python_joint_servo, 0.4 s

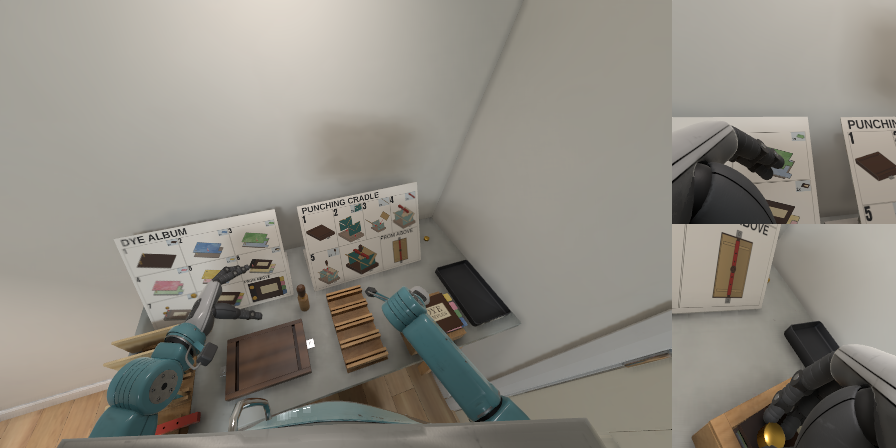R joints 2 13 -31 104 -26 -93 81, 369 -221 74, 0 -1 -100, 62 -79 1, 16, tips 15 31 124, 25 63 126, 6 62 125. L joints -31 12 2 132 27 -29 32, 360 191 230, 49 -60 -63, -87 -39 -31, 96, tips 15 12 123, 21 -106 124, 4 -106 125. Torso joints 508. Base. Camera 101 -3 716, 70 -2 -72, -3 -100 0
right.servo_j([0.030, 0.229, -0.542, 1.812, -0.450, -1.620, 1.421])
right.gripper.move(0.016)
right.move_thumb(0.015, 0.031, 0.124)
right.move_index(0.025, 0.063, 0.126)
right.move_middle(0.006, 0.062, 0.125)
left.servo_j([-0.543, 0.205, 0.035, 2.303, 0.479, -0.506, 0.556])
left.gripper.move(0.096)
left.move_thumb(0.015, 0.012, 0.123)
left.move_index(0.021, -0.106, 0.124)
left.move_middle(0.004, -0.106, 0.125)
torso.move(0.508)
base.move(0.000, 0.000, 0.000)

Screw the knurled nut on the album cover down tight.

right.servo_j([0.000, 0.498, -0.617, 1.935, -0.193, -1.298, 1.115])
right.gripper.move(0.025)
right.move_thumb(0.015, 0.028, 0.124)
right.move_index(0.025, 0.068, 0.125)
right.move_middle(0.006, 0.067, 0.125)
left.servo_j([-0.542, 0.204, 0.035, 2.305, 0.478, -0.509, 0.557])
